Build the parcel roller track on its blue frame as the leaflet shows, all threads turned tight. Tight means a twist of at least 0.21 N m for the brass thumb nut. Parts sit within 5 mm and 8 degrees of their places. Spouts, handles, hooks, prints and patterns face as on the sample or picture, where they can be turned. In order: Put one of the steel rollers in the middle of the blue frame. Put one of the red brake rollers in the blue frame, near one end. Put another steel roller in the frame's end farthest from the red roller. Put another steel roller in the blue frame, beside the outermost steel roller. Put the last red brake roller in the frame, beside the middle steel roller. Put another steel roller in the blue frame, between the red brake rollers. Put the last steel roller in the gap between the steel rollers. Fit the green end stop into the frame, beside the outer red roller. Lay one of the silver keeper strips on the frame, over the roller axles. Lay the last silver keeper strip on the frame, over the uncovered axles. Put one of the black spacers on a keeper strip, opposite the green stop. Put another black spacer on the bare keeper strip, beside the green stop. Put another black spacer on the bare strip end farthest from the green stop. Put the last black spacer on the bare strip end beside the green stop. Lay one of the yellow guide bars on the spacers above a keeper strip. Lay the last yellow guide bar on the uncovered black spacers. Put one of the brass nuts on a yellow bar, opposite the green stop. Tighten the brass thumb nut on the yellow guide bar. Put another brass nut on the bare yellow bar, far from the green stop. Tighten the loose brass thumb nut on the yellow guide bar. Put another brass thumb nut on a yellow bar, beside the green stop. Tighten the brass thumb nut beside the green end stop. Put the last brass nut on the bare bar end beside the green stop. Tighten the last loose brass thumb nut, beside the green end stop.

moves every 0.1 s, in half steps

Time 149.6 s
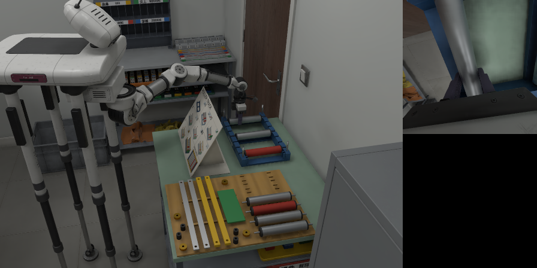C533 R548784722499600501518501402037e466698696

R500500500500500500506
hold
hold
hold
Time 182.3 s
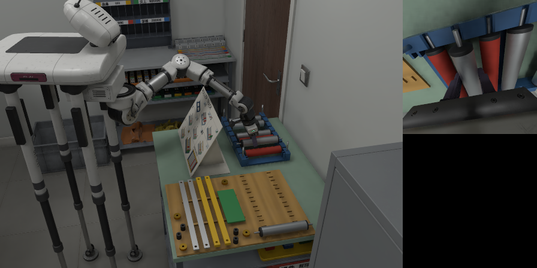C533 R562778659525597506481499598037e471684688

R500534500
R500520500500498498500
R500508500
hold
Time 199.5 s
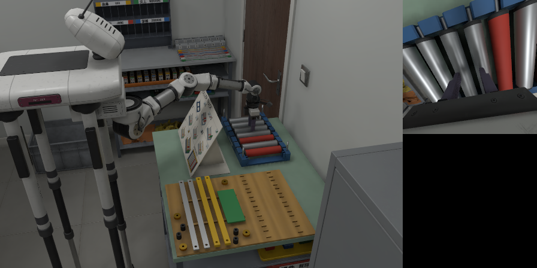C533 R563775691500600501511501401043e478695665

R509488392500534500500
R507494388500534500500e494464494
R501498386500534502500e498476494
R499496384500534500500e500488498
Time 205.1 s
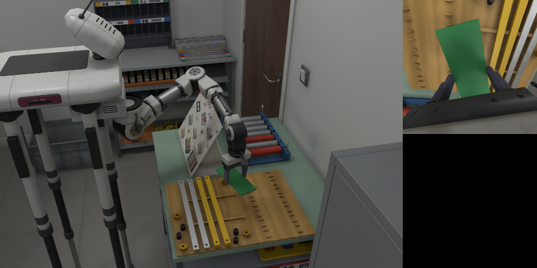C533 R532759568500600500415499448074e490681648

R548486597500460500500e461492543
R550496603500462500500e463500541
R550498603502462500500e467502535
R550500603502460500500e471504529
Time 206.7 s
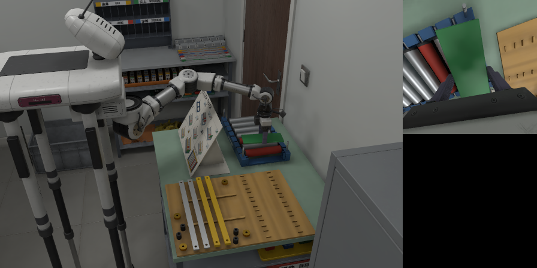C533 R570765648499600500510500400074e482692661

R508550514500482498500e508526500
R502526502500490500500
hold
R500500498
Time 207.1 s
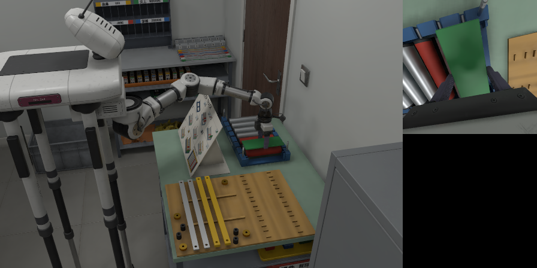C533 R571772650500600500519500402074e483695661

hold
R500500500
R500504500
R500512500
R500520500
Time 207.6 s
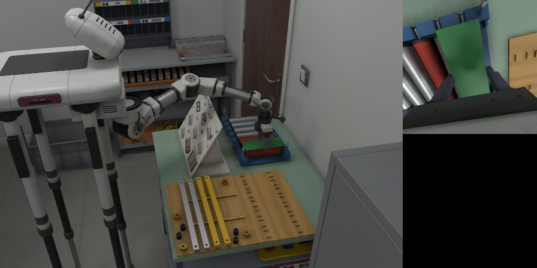C533 R571774650500600500519500402074e483696661

R500522500
R500518500
R500512500500500500510
hold
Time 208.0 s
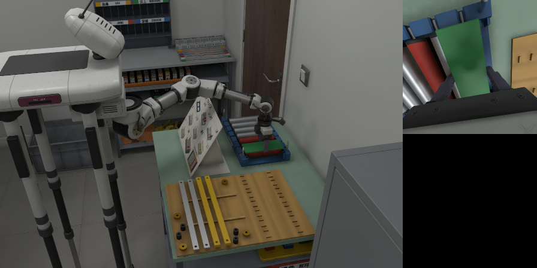C533 R571777650500600500519500402074e483698661

hold
hold
hold
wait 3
R500492500502500500500
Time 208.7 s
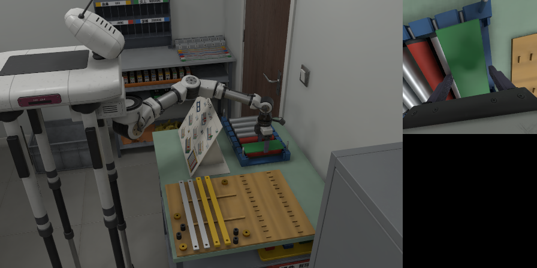C533 R571777650500600500519500402084e483698661

R498482498508500500500
R496472492522500505500
R494470486538500509460e527450461
R493476474554500511460
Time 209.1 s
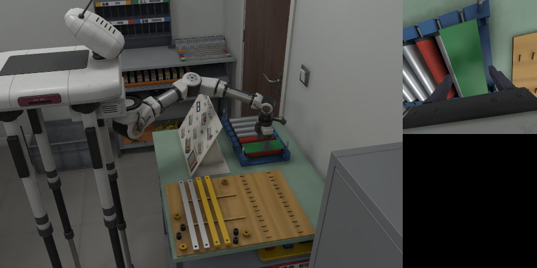C533 R571772648497599514519515403084e486692657

R489484468564500513460
R489492462568500514500
R491496464570500514500e562512411
R493504466568500514460
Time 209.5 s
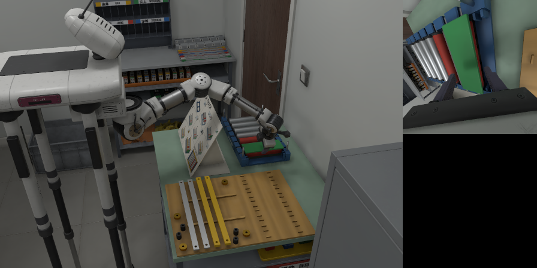C533 R569770641489581558515559420058e497688641

R493510472562500511467
R494512480548500509500
R496512490534500507500
R498506498518500504500
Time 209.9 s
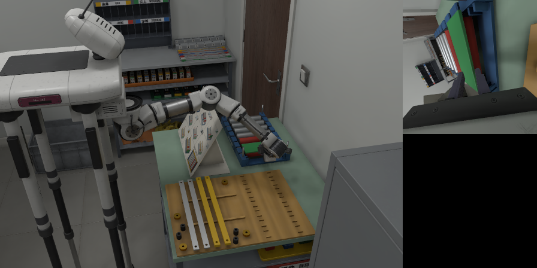C533 R568771637485557581511582444025e506696626

hold
hold
hold
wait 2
R500506506
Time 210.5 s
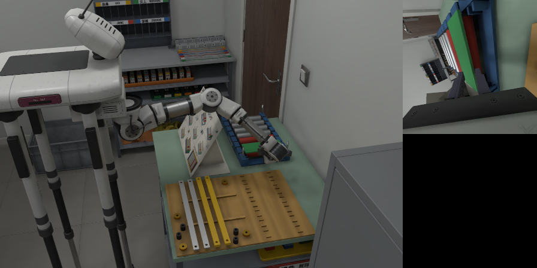C533 R567772637484552584510585448025e506697625

R498512516
R495518526
R493518530
R495514524
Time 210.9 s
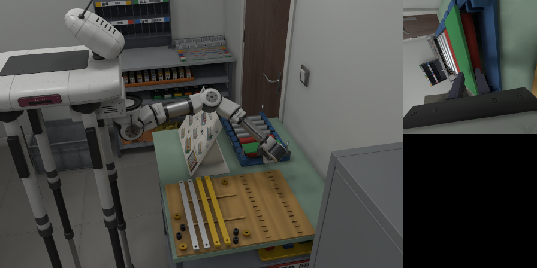C533 R567775641484553584510585448025e506698628

R498508516
R500504506
hold
hold
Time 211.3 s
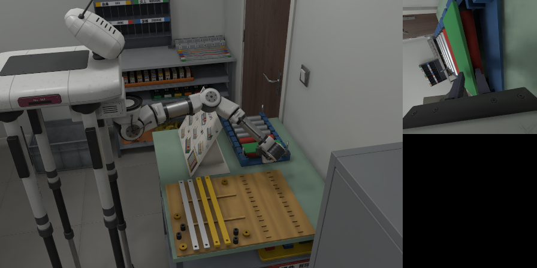C533 R566776643484553584510585448025e505699629

R500500500500500500475
hold
hold
hold
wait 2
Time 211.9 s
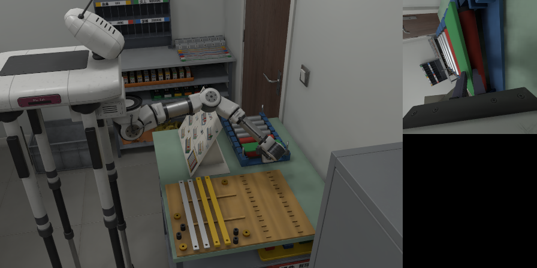C533 R566775643484551584510586450014e505699628

hold
hold
hold
R500500502e498490504
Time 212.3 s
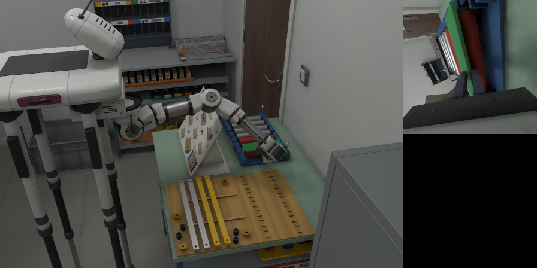C533 R566775643484551585510586450013e506699628

R500488502e496478504
R500468500
R500456500492500498500
R500452500486500498500
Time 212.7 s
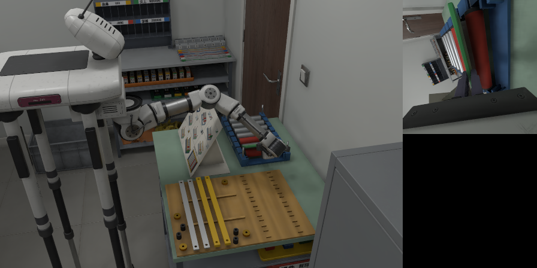C533 R566768643484552584510585449007e504693629

R500454500478498497500
R500462496468498495500
R500474492458498495500e467464545
R500480492452498495500e465470549
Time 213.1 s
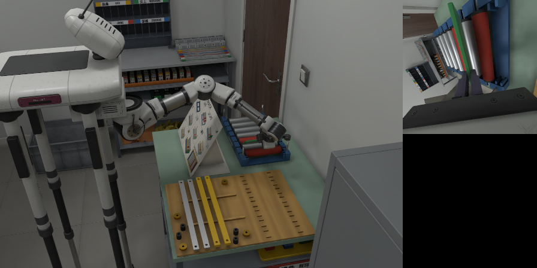C533 R566761642485569571512572432007e499686637

R502480490452498495500e465480549
R502480490452498495500e465488549
R502480488452498495500e465494547
R502480488450496495500e467502545
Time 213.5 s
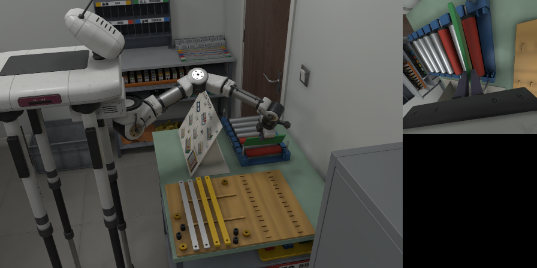C533 R567757640487590542515544411007e492683647

R504484488452496495500
R504494488452498495500
R504504486456498495500
R504510490466498495500
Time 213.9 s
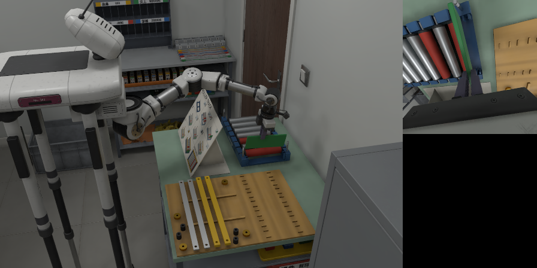C533 R567756637489599509518511402007e486687655

R502510494478500497500
R500506496488500498500
hold
hold
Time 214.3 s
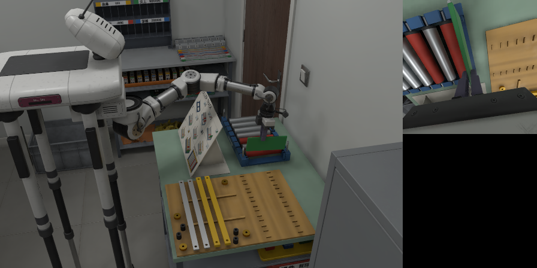C533 R568757636491600499519500402007e485690658

R500500500
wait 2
R500504500
R500512500
R500520500502500500500e502500498
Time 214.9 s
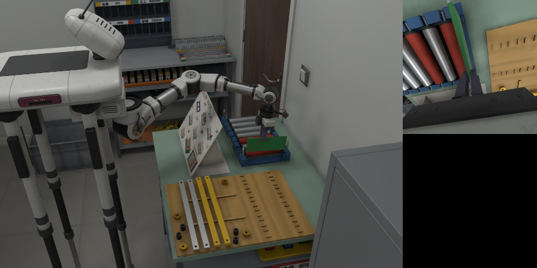C533 R568758636491600499519500402007e485691658

R498522500
R500518500
R500514500
R500506498
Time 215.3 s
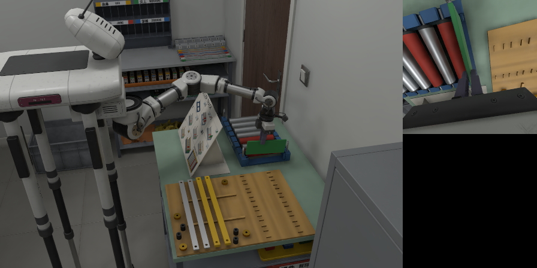C533 R568762636491600499519501402007e485692658

R500502496
hold
R500500502
R500500506
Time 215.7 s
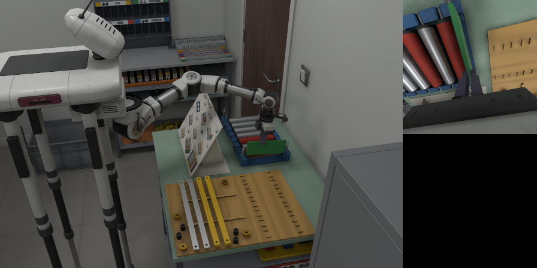C533 R568763636491600500519502402007e485692658

R500500506
hold
R500500498
R500502498
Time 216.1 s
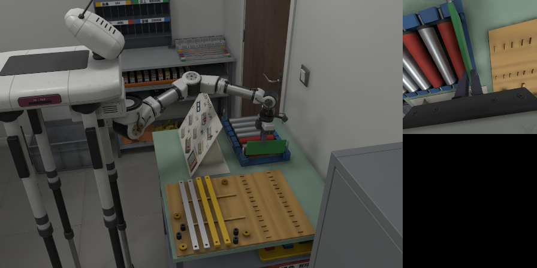C533 R568763637491600499518501402007e485692658

R502506498500500498500
R504510500502500496500
R504512500502500494500
R502510500500500494500
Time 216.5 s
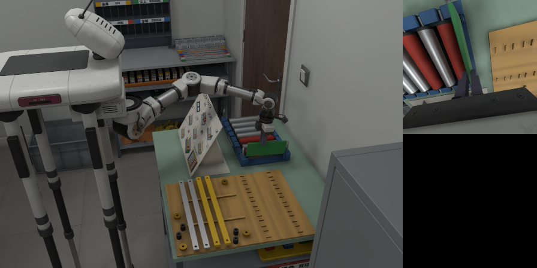C533 R568765636493600501519502402007e485693658

R498506500500500494500
R498504498500498496500
R500502496
R500500498
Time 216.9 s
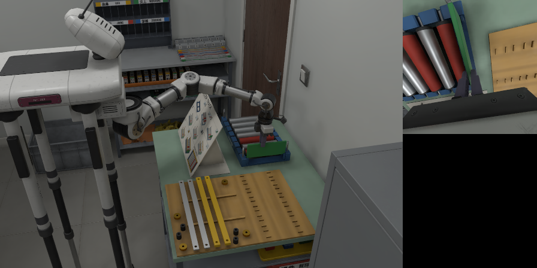C533 R568766636496600500519501402007e484693660

R500500500
R498500502500502500500
R498500504500504500500
R500500502500502498500
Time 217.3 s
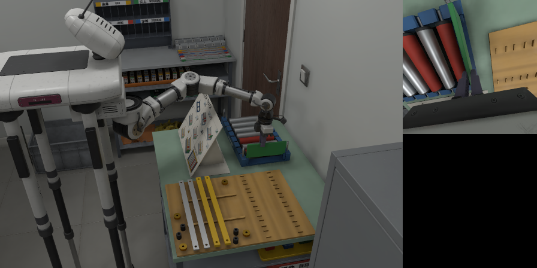C533 R568766637496600501518501402007e483693660

R500500500
hold
R498500500502498498500
R498502500
